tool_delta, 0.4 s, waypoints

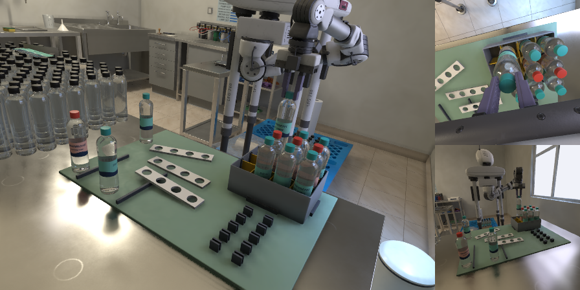R 236 206 820, 0 100 0, 83 0 -56, 25. Base. Camera 513, 5 43 90, 99 -11 0

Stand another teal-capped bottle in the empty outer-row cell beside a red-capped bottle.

R499510500500500500475 B500500500
